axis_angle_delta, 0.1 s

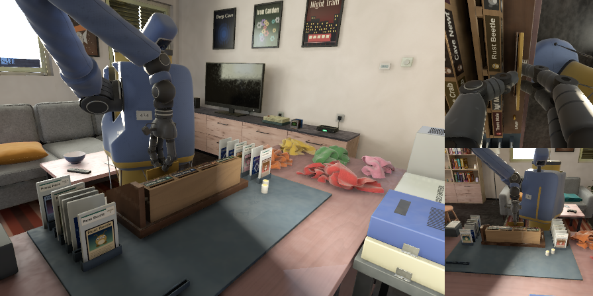R 438 -32 97, -4 -2 -100, -91 -41 4, 0, tips 0 -11 176, 15 11 178, -15 11 177. Base. Camera 1341 -219 436, -87 40 -28, 41 91 4

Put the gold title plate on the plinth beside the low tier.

position: 0.0 0.1 -0.3; rotation: -0.93 0.36 -0.01 0.3; gripper: 0.0; thumb: 0.0 1.7 -0.8; index: 0.0 -1.3 -0.6; middle: 0.0 -1.1 -0.5
base: 0.0 0.0 0.0
